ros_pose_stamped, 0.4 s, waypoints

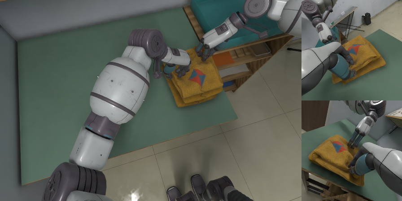R 620 -162 73, 0 8 -100, 6 99 8, 0, tips 19 49 154, 29 63 155, 5 62 154. L 582 0 70, -1 -2 -100, 0 100 -2, 21, tips 21 -37 153, 29 -79 154, 6 -78 154. Base. Camera 259 241 721, 35 -15 -93, -34 -94 2
right_pose: {position: {x: 0.6199, y: -0.1617, z: 0.0730}, orientation: {x: 0.032, y: 0.999, z: 0.042, w: 0.000}}
right_gripper: {position: 0.0000}
right_thumb: {thumb_x: 0.0186, thumb_y: 0.0490, thumb_z: 0.1543}
right_index: {index_x: 0.0288, index_y: 0.0630, index_z: 0.1549}
right_middle: {middle_x: 0.0051, middle_y: 0.0623, middle_z: 0.1541}
left_pose: {position: {x: 0.5822, y: -0.0001, z: 0.0700}, orientation: {x: 0.000, y: -1.000, z: 0.011, w: 0.004}}
left_gripper: {position: 0.0208}
left_thumb: {thumb_x: 0.0214, thumb_y: -0.0374, thumb_z: 0.1533}
left_index: {index_x: 0.0294, index_y: -0.0789, index_z: 0.1542}
left_middle: {middle_x: 0.0057, middle_y: -0.0784, middle_z: 0.1545}
base: {forward: 0.0000, left: 0.0000, turn_left: 0.000}

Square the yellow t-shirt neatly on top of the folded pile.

right_pose: {position: {x: 0.6202, y: -0.1616, z: 0.0725}, orientation: {x: 0.032, y: 0.999, z: 0.042, w: 0.000}}
right_thumb: {thumb_x: 0.0248, thumb_y: 0.0803, thumb_z: 0.1419}
right_index: {index_x: 0.0286, index_y: 0.0434, index_z: 0.1466}
right_middle: {middle_x: 0.0064, middle_y: 0.0538, middle_z: 0.1495}
left_pose: {position: {x: 0.5824, y: -0.0003, z: 0.0681}, orientation: {x: 0.000, y: -1.000, z: 0.011, w: 0.003}}
left_gripper: {position: 0.0108}
left_thumb: {thumb_x: 0.0214, thumb_y: -0.0424, thumb_z: 0.1533}
left_index: {index_x: 0.0294, index_y: -0.0749, index_z: 0.1541}
left_middle: {middle_x: 0.0057, middle_y: -0.0734, middle_z: 0.1544}
base: {forward: 0.0001, left: -0.0001, turn_left: 0.000}
